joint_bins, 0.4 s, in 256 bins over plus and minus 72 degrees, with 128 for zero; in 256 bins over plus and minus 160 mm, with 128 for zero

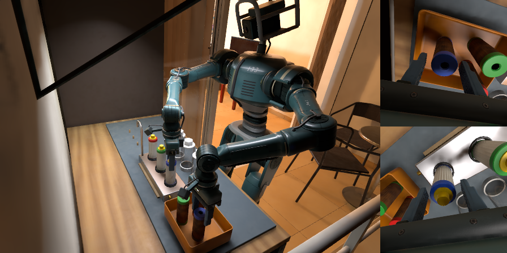R joints 84 -9 -99 53 -89 80 -98, 505 96 152, 0 1 -100, -33 -94 -1, 58. L joints 84 52 -102 81 -91 73 -149, 513 341 120, 0 1 -100, 3 -100 -1, 58. Torso joints 488. Base. Camera 824 744 671, -47 -77 -44, -87 49 7

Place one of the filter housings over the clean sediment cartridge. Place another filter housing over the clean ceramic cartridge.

137 135 133 140 132 135 133 135 135 130 131 133 130 137 139 135 128 128 128 128
